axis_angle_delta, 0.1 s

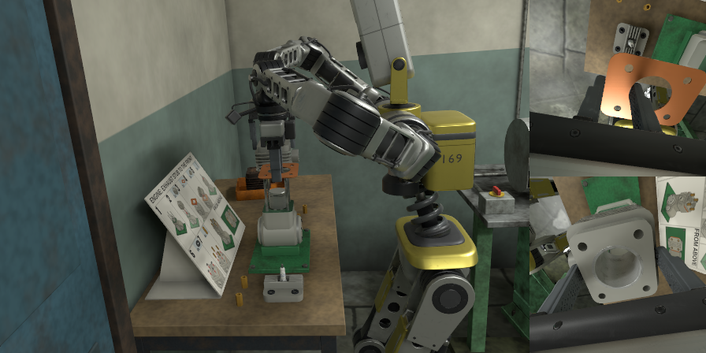R 358 -41 318, 0 0 -100, 100 0 0, 90. L 330 208 312, 0 0 -100, -1 -100 0, 31. Base. Camera 234 1195 616, 12 -95 -30, -99 -10 -8

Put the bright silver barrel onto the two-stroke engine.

right position: -0.1 0.0 -2.1; rotation: -0.44 0.89 -0.06 0.1; gripper: 7.8
left position: -0.1 0.0 0.0; rotation: -0.88 -0.47 0.03 0.1; gripper: 2.5
base: 0.0 0.0 0.0
